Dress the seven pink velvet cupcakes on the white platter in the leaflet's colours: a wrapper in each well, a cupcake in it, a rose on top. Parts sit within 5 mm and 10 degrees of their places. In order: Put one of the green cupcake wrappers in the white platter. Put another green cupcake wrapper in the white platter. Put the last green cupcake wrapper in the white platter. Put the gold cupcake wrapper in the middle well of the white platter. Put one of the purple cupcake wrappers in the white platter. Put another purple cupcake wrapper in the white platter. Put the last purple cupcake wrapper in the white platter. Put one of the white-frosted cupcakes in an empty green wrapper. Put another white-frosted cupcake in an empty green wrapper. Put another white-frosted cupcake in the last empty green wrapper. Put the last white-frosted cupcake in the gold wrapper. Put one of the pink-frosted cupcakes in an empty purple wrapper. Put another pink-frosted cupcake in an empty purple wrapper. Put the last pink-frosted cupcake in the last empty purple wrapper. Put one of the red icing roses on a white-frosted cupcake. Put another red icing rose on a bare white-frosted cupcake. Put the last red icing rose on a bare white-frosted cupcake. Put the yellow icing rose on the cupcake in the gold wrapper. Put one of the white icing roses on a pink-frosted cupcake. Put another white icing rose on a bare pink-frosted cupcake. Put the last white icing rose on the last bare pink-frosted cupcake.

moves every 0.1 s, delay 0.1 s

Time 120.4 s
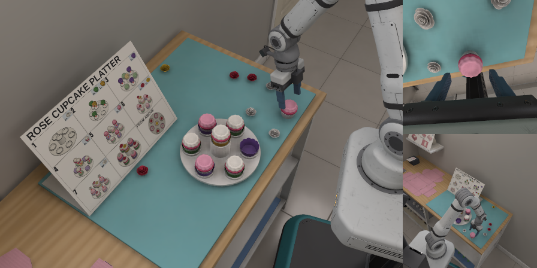C553 R572751476519597482567500574071e592616448

hold
R500500500
R500501500500500500497
R501505499500500500496
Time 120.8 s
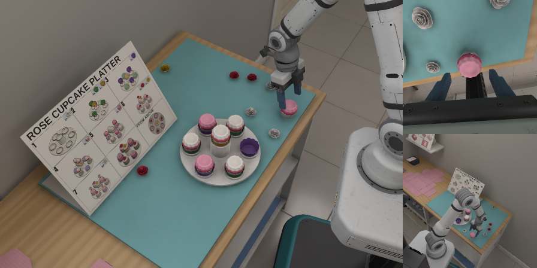C553 R572751476519597483567500574071e592616449

R502510499
R501514499
R501516499500500500497
R500514499
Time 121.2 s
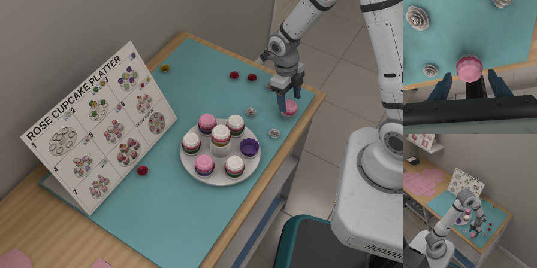C553 R572756476519597482567500574064e590618451

R501511499500500500497
R500506500
R500503500500500500497
hold
